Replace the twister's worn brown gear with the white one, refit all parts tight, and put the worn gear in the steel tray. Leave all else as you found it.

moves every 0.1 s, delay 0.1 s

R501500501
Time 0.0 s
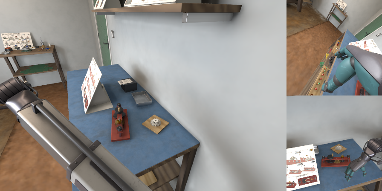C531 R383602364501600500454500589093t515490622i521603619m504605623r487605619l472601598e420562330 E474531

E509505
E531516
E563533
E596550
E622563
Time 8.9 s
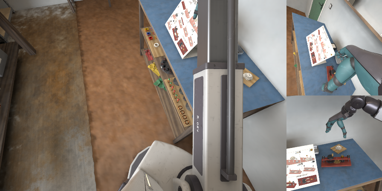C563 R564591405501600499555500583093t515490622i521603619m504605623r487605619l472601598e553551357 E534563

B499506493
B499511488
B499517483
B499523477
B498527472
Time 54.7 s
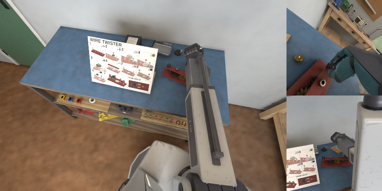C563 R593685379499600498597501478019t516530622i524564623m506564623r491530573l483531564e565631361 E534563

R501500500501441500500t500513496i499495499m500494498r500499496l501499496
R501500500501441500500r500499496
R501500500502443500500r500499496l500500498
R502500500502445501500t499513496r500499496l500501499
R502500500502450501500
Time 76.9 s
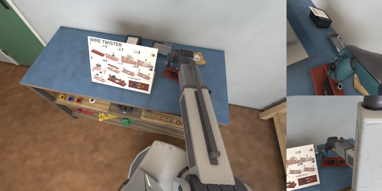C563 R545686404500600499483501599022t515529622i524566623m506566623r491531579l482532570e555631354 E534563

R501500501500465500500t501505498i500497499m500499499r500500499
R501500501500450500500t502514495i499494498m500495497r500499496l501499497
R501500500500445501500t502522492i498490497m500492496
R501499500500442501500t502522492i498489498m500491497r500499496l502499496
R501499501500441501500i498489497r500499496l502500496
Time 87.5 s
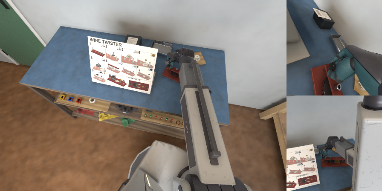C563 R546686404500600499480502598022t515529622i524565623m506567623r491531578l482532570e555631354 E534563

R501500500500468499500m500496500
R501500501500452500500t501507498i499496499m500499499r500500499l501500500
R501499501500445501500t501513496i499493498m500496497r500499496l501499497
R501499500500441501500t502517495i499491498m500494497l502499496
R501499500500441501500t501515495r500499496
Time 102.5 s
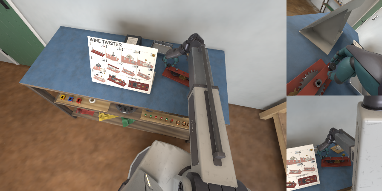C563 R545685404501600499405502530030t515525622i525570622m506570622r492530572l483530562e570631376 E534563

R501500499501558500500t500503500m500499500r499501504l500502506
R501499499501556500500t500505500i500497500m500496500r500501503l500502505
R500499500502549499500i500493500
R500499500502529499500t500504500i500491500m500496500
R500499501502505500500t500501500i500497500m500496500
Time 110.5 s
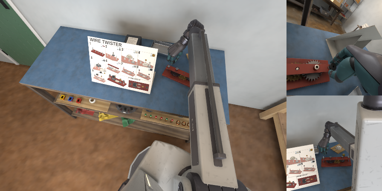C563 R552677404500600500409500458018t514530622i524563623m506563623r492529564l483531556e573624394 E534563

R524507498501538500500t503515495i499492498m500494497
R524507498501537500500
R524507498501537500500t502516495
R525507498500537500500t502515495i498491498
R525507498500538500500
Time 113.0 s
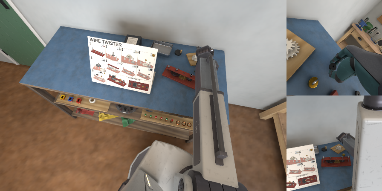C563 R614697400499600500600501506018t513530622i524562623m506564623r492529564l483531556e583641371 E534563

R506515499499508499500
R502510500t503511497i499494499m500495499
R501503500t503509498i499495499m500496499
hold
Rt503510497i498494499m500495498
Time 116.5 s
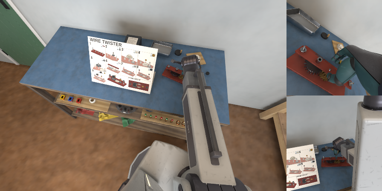C563 R569685392501600499547500588042t515519622i524576623m506576623r492531578l482532570e559629341 E534563

R501514500t500501500i500496500m500498500
R501512500t500504500i500493500m500495500
R501509500i500493500m500495500
R501505500499499500500t500504500i500493500m500495500
Rt500504500i500493500m500495500
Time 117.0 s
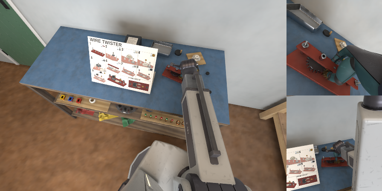C563 R569691392500600499547500588033t515522622i524569623m506571623r492531578l482532570e559635341 E534563

Rt500504500i500493499m500495500
Rt500504500i500498499m500495500
Rt500499500m500495500
Rt501506498i499494499m500497499r500500499
Rt501514496i498490498m500494497r500499496l501500497
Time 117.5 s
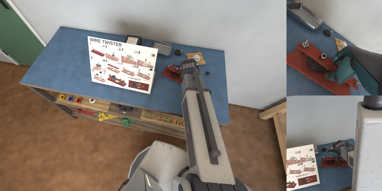C563 R569691392501600499546501589028t515524622i524567623m506566624r492531578l482532570e559635342 E534563

Rt502520494i498487498m499491496l501499496
Rr500499496l502499496
Rr500499496l501499496
R501499500r500499496l501499496
R501497499m500492497r500499496l501499496
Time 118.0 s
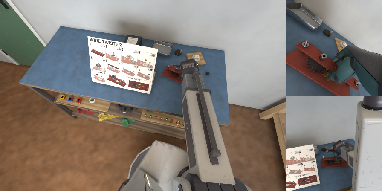C563 R569691392501600499546501589025t515525622i524565623m506565623r492530574l483531565e559635342 E534563

R501494499r500499496l501500496
R501491500r500499496l501500497
R501489500r500499496l500500497
R501492499r500499496
hold
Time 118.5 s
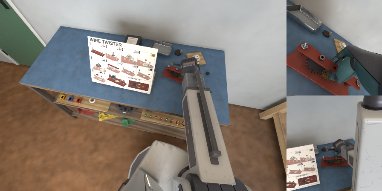C563 R569688392500600499546501589025t515525622i524565623m506565623r492528568l484530559e559633342 E534563

R501498500r500500497l500501499
hold
R501498500501500501500
R501497500501500502500t501519494r500501498
R502496500502500504500
R502496500502500505500
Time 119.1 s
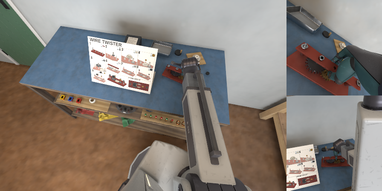C563 R569688392499600499546501589025t515525622i524565623m506565623r492528565l483531557e559633341 E534563

R502496500502500505500
R502494500
R502491500
R501489500
R501488500
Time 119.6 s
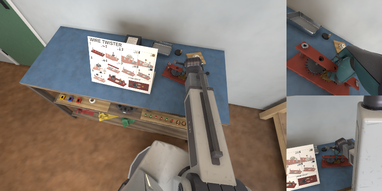C563 R569685392493600502546502589025t514525622i524564623m506565623r493529565l483531557e562631340 E534563

R501488500
R501489500
R501493500
hold
hold
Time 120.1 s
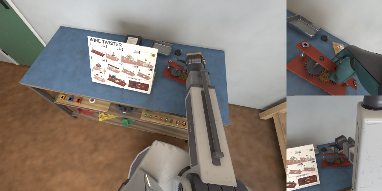C563 R569681392493600502546502589025t514525622i524564623m506565623r493529565l483531557e562627340 E534563

R501498500499501499500
R500498500498501497500
R500497500498501496500t504519494i498490498r499500498
R501497500498501496500
R501497501498502496500
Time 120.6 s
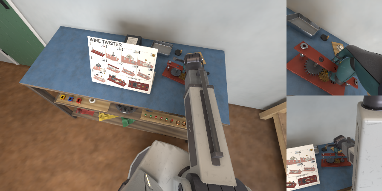C563 R569680392498600499548502588025t514525622i524564623m506565623r492529564l483531557e559626342 E534563

R501498501498503496500
R508498498498507498500
R517499495499512499500
R526500493500517500500
R531500493500522500500
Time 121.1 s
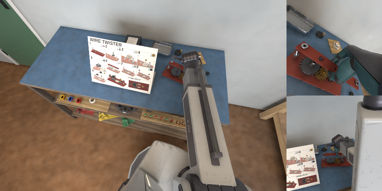C563 R573680391502600497557502582025t514525622i523564623m506565623r492529564l483531557e559626343 E534563

R537499491500527500500
R542499489500531500500
R545503489500533499500
R547509489499534499500
R542518490499530500500
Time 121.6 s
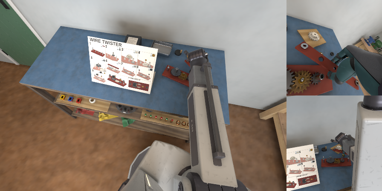C563 R593681386500600497590501543025t514525622i523564623m506565623r492529564l483531557e567627348 E534563

R537525490499527500500
R531524492499522499500
R526519494499519499500
R521515494500515499500
R517511495500511500500
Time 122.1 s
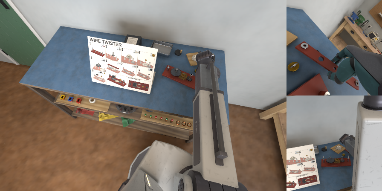C563 R611693382499600496600501496025t515525622i523564623m506565623r492529564l483531557e580637357 E534563

R509505497500506500500
hold
R501498500
hold
R501499500
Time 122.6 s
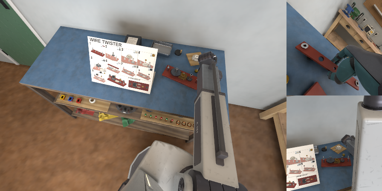C563 R616696381499600497599501486025t515525622i523564623m506565623r492529564l483531557e583640359 E534563

R501502499501500500500
R501505499503499500500
R501505499
R501505499502499500500
R501504499t502517495i499491498m500494498l501500500
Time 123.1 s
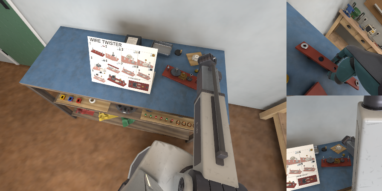C563 R616698381499600499599501487025t515525622i523564623m506565623r492529564l483531557e583642357 E534563

R501503499i499492498m500495498
R501501500t502516495
Rt502515495i499493498
hold
Rt502516495i499492498
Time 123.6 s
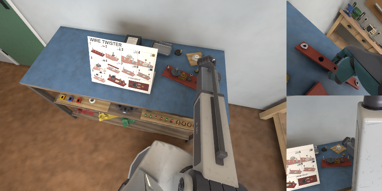C563 R616700381499600500599501487025t514525622i524565623m506565623r492529564l483531556e583644357 E534563

Rt502518495i499489498m499493498
Rt503519494m499492497
hold
R501499499
Rt503518494
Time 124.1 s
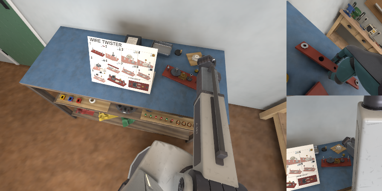C563 R616700381499600500599501487025t514525622i524565623m506566623r492529564l483531556e583644357 E534563

hold
hold
R500500499t501510498i499495499m500496499r500500499
Rt500501500i500501500m500501500r500500499l499500500
Rt500499500r499500500l499500500
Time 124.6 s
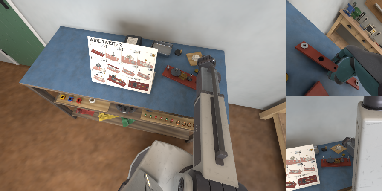C563 R616700380499600500599501487026t514525622i524565623m506566623r492529564l483531556e583644356 E534563

Ri500501500m500501500r499500500l501500500
Rt500499500i500501500m500501500r500500501l501500500
R501497500i500501500m500501500r501500500
R500486500500499500500t500495500i500505500m500505500r500500501l500500501
R496476502500497500500t501503500i499500500m501499500r499503513l500502515
R482474506500488500500i499498499
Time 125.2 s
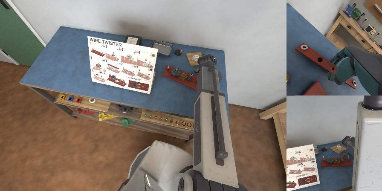C563 R615696380499600500599501488034t514521622i525569624m506570623r492529565l482531557e583641356 E534563

R467476510500479500500t501511498i499494499m500494499r500502508l500501510
R458477512500474500500t500502500i500499500m500499500r500501503l500501504
R456479514500473500500t500502500i500501500
R455483514500472500500
R455487514500472501500
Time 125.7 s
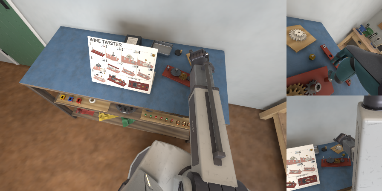C563 R595684386500600499595500530024t515528622i524566623m506567623r491532579l482532570e569630351 E534563

R454494514500471501500
R452501515501470501500
R453503515501470501500
R454502515500471500500
R461501512500476500500
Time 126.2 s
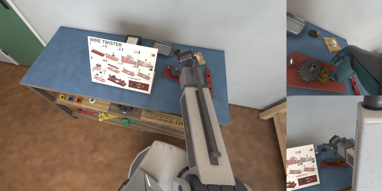C563 R569682394501600499566500575024t515528622i524567623m507567623r491532579l482532570e555628346 E534563

R471501509500481501500
R484501506500489502500
hold
hold
hold
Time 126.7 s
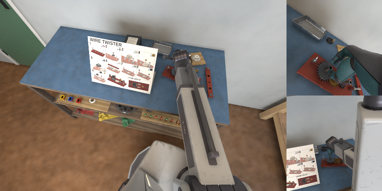C563 R558682397501600499547501588024t515528622i524567623m507567623r491532579l482532570e550628347 E534563

R501500500500500500500
hold
R501504500
R502510500
R502514500
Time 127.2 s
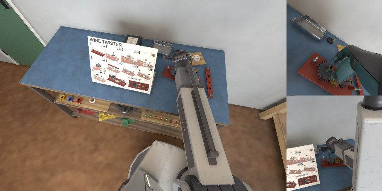C563 R558683397501600499547501588024t515528622i524567623m507567623r491532579l482532570e550629347 E534563

R502513500
R501511500t500503500i500496500m500496500
R501510500t500504500i500495500m500495500
R501507500t500504500i500494499m500495500
Rt500504500i500495499m500495500
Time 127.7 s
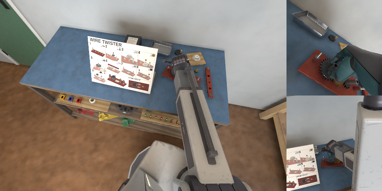C563 R558690397501600499547501588017t515531622i524563623m507563623r491532579l482532570e550634347 E534563

Rt500504500m500495500
Rt499504500m500494500
Rt499501500m500499499
Ri500503501m500498499
Rt501507497i499500500m499494497r500499498l500500499
Rt502514494i499496499m499490496r500499496l501499497
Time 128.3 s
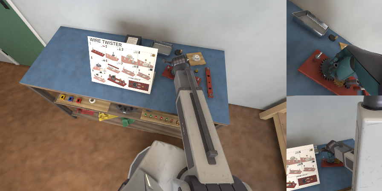C563 R558690397501600499547501588012t515534622i524561623m507560623r491532579l482532570e550635347 E534563

Rt502519492i499492498m499488495l501499496
Rt501517493r500499496l502499496
Rt500511496i499497499m500492497r500499496l502500496
Rr500499496l501500496
Rr500499496l501499496
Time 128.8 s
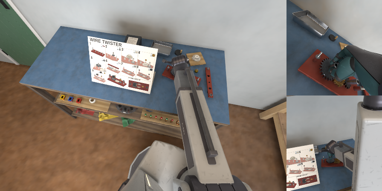C563 R558690397501600499547501588008t516536621i523560622m506558623r492530573l484531564e550635347 E534563

R501498500r500499496l500499496
R501494500r500499496l500500496
R501489500r500499496
R501484500t500512496i500495499m499490496r500499496
R500477501t500514495i499494499m499489495r500500496l500500499
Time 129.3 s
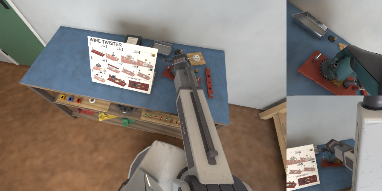C563 R558687397501600499547501588008t516536621i523560622m507559624r492529568l483531558e550633347 E534563

R497471502t500516493i499493498r500500496
R493463504
R489455507r500500497
R482452511m499489495
R475456514
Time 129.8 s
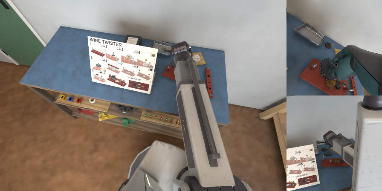C563 R554668399501600499547501588007t516537621i523559622m507558624r492528565l483531557e547618348 E534563

R477477514
R486511509
R495534504
R499540501t499515494m499488494
R501530500
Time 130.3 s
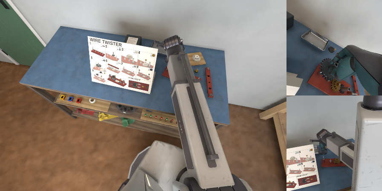C563 R545669404501600498547501588007t516537621i523560622m506558624r492528564l483531557e539615354 E534563

R501514499
Rt501516493m500490495
hold
hold
hold
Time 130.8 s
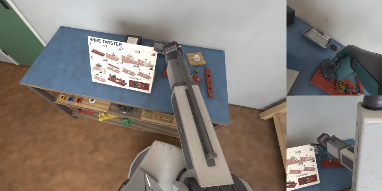C563 R545675404500600499546501589007t516537621i523559622m505558623r492528564l483531557e539622354 E534563

R502499501
hold
R502499501
hold
hold
hold
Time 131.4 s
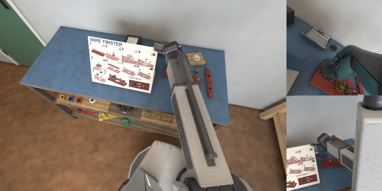C563 R545675404500600499546501589007t516537621i523559622m505558623r492528564l483531557e539622354 E534563

R501502500
R501505500
R501508500
R502509500
R502510500
R501512500
